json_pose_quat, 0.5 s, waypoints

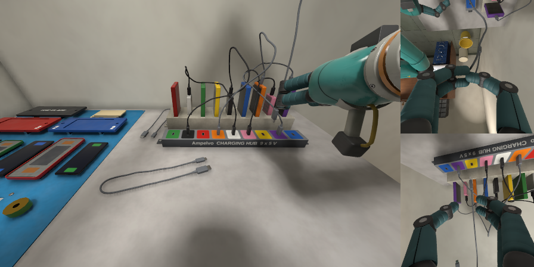R 451 -196 171, 86 -16 -49, 18 98 1, 31, tips 0 -25 145, 12 24 146, -12 24 147. L 511 -215 443, 0 -65 -76, 99 -9 8, 0, tips 0 6 130, 12 -4 131, -12 -3 130. Base. Head 0 33. Camera 197 0 260, 84 0 -54, 0 -100 0
{"right": {"position": [0.451, -0.196, 0.171], "rotation": [0.501, 0.082, 0.860, -0.044], "gripper": 0.031, "thumb": [0.000, -0.025, 0.145], "index": [0.012, 0.024, 0.146], "middle": [-0.012, 0.024, 0.147]}, "left": {"position": [0.511, -0.215, 0.443], "rotation": [0.260, 0.701, 0.623, -0.229], "gripper": 0.000, "thumb": [0.000, 0.006, 0.130], "index": [0.012, -0.004, 0.131], "middle": [-0.012, -0.003, 0.130]}, "base": [0.000, 0.000, 0.000], "head": [-0.001, 0.576]}

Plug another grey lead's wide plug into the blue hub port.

{"right": {"position": [0.511, -0.195, 0.119], "rotation": [0.498, 0.003, 0.866, -0.030], "gripper": 0.032}, "left": {"position": [0.512, -0.215, 0.443], "rotation": [0.260, 0.702, 0.623, -0.228], "thumb": [0.000, -0.001, 0.124], "index": [0.012, 0.002, 0.127], "middle": [-0.012, 0.002, 0.127]}, "head": [-0.002, 0.575]}
